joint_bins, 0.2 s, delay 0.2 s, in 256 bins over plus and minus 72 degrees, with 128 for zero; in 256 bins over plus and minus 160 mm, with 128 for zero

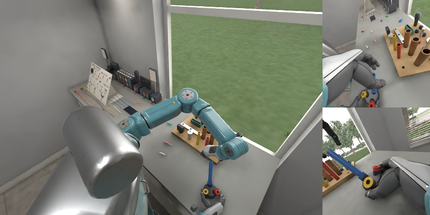R joints 57 15 -96 87 145 27 -11, 458 156 18, -3 93 -36, 100 4 0, 60, tips 15 8 124, 24 84 125, 6 83 125. L joints 112 36 -109 97 103 -105 -139, 471 265 163, 30 15 -94, 89 -39 23, 44, tips 15 -17 125, 24 -76 126, 6 -76 125. Torso joints 273. Base. Camera 286 -167 863, -11 75 -65, 99 9 -6

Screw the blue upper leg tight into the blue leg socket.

128 128 128 128 128 128 128 121 128 126 129 128 128 128 128 129 128 127 117 118 130 114 121 148 117 128 128 128 128 128 128 128 128 128 128 128 128 128
